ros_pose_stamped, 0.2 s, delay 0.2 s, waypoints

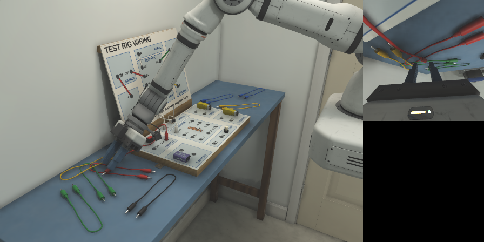R 672 375 854, 26 67 -70, -93 36 0, 31. Base. Camera 91 908 1346, 48 -77 -43, -85 -53 0
pose: {position: {x: 0.6724, y: 0.3748, z: 0.8536}, orientation: {x: -0.521, y: 0.760, z: 0.219, w: 0.320}}
gripper: {position: 0.0306}
base: {forward: 0.0000, left: 0.0000, turn_left: 0.000}

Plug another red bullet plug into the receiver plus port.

pose: {position: {x: 0.6724, y: 0.3748, z: 0.8376}, orientation: {x: -0.522, y: 0.760, z: 0.219, w: 0.321}}
base: {forward: 0.0010, left: 0.0000, turn_left: 0.000}
